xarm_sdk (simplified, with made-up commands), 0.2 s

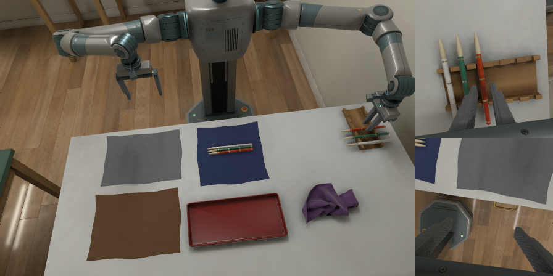R 363 -374 1073, 0 0 -100, 0 -100 0, 128. L 564 604 912, 0 -1 -100, -100 0 0, 26. Base. Camera 1136 -133 1934, -51 1 -86, 11 99 -6
right.set_servo_cartesian([362.8, -374.4, 1072.9, -180.0, 0.1, 0.0])
right.set_gripper_position(850)
left.set_servo_cartesian([563.6, 603.6, 911.8, 180.0, -0.3, -90.1])
left.set_gripper_position(173)
base.move(0.0, 0.0, 0.0)

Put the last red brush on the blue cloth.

right.set_servo_cartesian([362.8, -374.5, 1072.8, -180.0, 0.1, 0.0])
left.set_servo_cartesian([563.4, 604.7, 895.6, 180.1, -0.1, -90.1])
base.move(0.0, -0.1, 0.0)
